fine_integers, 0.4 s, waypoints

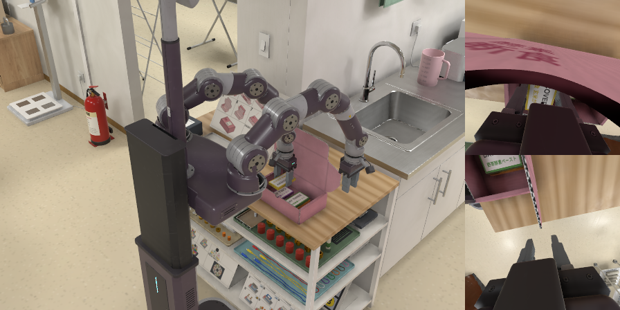R 511 -286 173, 1 0 -100, 100 -3 1, 36. L 446 -10 86, -1 1 -100, -3 -100 -1, 55. Base. Camera -869 -1142 1393, 56 61 -57, 73 -68 -1
51069,-28629,17269,22457,21882,207,3600,44579,-1013,8629,-31318,435,140,5483,0,0,0

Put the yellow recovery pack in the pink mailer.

51116,-28517,17279,22453,21881,179,3600,44469,-867,3288,-31349,436,45,4490,-19,-36,-2
